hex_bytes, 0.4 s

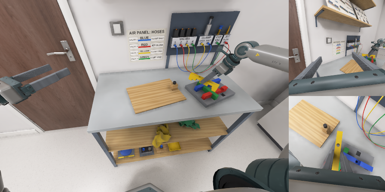R 380 462 594, -30 91 30, 71 1 70, 23. L -340 249 387, 50 7 86, 86 -18 -49, 128. Base. Camera 583, 0 71 70, 100 0 0

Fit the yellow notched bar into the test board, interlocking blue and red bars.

691B6277E69E800AB6FD6800800800800800800000800800800
